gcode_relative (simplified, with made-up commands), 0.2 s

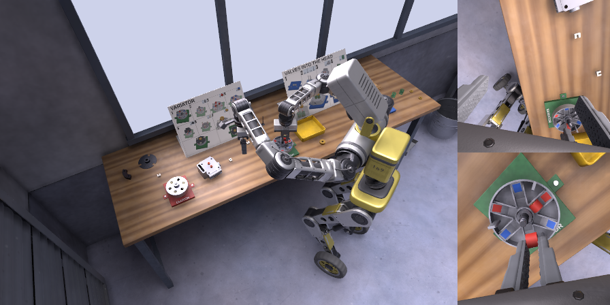R 397 61 116, -1 0 -100, -85 -52 1, 13. L 471 308 285, 0 0 -100, 61 -80 0, 110. Base. Camera -127 1060 1371, 44 -47 -77, -80 -59 -9

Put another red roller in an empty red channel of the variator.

T1 G91 G1 X2.2 Y9.3 Z-18.0 A0.1 B-0.2 C-0.3 S0.0
